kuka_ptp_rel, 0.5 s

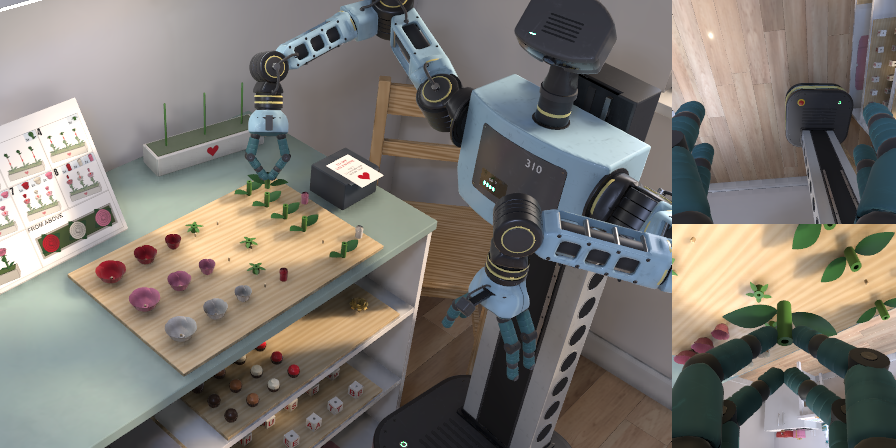R joints 53 119 -66 112 -48 62 19, 345 -451 962, 28 41 -87, -82 58 1, 8, tips 19 -11 131, 19 13 131, -19 7 131, -19 -7 130. L joints 125 53 -105 103 -67 98 -42, 447 233 1087, 0 0 -100, 0 -100 0, 112, tips 19 66 131, 19 -66 131, -19 -66 131, -19 66 131. Torso joints 665. Base. Camera 1291 760 2012, -55 -57 -61, -76 64 8

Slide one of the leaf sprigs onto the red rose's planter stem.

R: PTP_REL {A1 -1.56, A2 0.55, A3 3.15, A4 -7.47, A5 -1.79, A6 -2.92, A7 15.91}
R: GRIP(0.0)
L: PTP_REL {A1 -0.11, A2 0.04, A3 -0.07, A4 0.09, A5 -0.10, A6 -0.14, A7 0.02}
SET_torso({t1 1.2})
